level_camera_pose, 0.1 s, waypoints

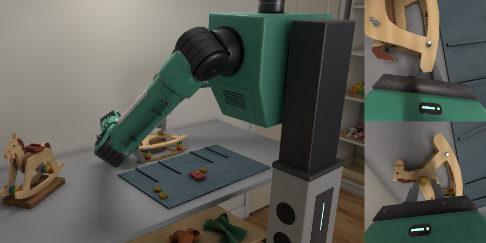R -84 568 1680, 0 100 0, 45 0 -89, 37. L -163 656 1526, 51 83 21, 38 0 -92, 26. Base. Camera 673, 1 31 95, 100 -2 0
R479642670500600500545500411037 L459664632551583521538500408026 B500500500

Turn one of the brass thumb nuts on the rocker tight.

R488639657500600501591500458034 L459664632551583521538500407026
